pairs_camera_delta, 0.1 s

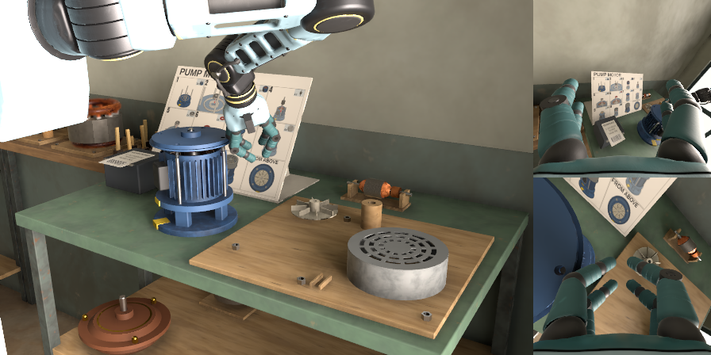R -20 -59 1142, 19 64 74, 96 -29 0, 13, tips 19 -15 131, 19 14 131, -19 14 130, -19 -15 131. L -516 -356 1289, 93 -6 35, 35 -2 -94, 112, tips 19 66 131, 19 -66 131, -19 -66 131, -19 66 131. Base. Camera 472, -1 -95 -32

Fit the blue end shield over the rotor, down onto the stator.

R: position x=+8 y=+6 z=+0 rotation rx=+0.3 ry=+0.0 rz=-1.0 grip=+3 thumb thumb_x=+0 thumb_y=-1 thumb_z=+1 index index_x=+0 index_y=+2 index_z=+1 middle middle_x=+0 middle_y=+2 middle_z=+1 ring ring_x=+0 ring_y=-2 ring_z=+1 | L: position x=+2 y=+0 z=+1 rotation rx=+0.0 ry=-0.1 rz=+0.1 | base forward=+0 left=+0 turn_left=+0.0
